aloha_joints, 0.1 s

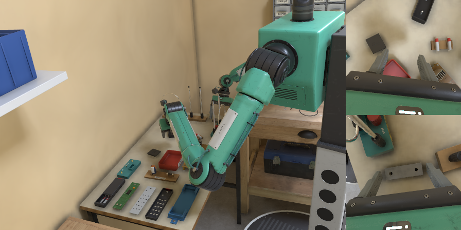R joints 56 47 -89 94 -91 50 -57, 525 -171 24, -5 47 -88, 99 11 0, 95. L joints 15 38 -29 114 -140 71 2, 561 211 115, 45 -32 -83, -59 -81 0, 62. Torso joints 757. Base. Camera -338 1208 887, 59 -67 -45, -78 -61 -11
[0.259, 0.663, -0.498, 1.984, -2.435, 1.238, 0.029, 0.56, 0.971, 0.813, -1.554, 1.638, -1.594, 0.870, -1.003, 0.86, 0.757, 0.000, 0.000, 0.000]

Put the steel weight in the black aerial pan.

[0.258, 0.663, -0.498, 1.984, -2.435, 1.238, 0.029, 0.56, 0.962, 0.803, -1.556, 1.628, -1.603, 0.860, -0.995, 0.86, 0.757, 0.000, 0.000, 0.000]
